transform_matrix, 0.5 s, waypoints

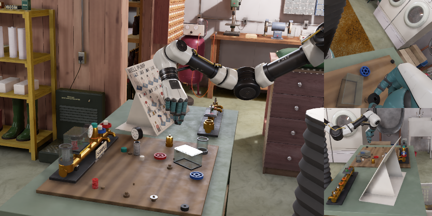R 448 -392 1046, 0 1 -100, 5 100 1, 6, tips 15 33 124, 15 63 125, 6 45 62, -10 42 56, -22 42 50. Base. Camera 1060 826 1482, -39 -88 -28, -92 40 4
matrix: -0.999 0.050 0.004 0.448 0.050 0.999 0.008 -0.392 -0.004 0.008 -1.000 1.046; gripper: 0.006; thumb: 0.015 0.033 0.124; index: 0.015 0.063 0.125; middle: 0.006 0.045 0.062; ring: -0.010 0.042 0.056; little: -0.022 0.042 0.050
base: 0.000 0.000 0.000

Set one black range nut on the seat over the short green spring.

matrix: -0.998 0.056 0.002 0.450 0.056 0.998 0.008 -0.392 -0.001 0.008 -1.000 1.047; gripper: 0.000; thumb: 0.016 0.051 0.119; index: 0.018 0.045 0.120; ring: -0.010 0.041 0.057; little: -0.021 0.041 0.051
base: -0.018 -0.032 -0.062
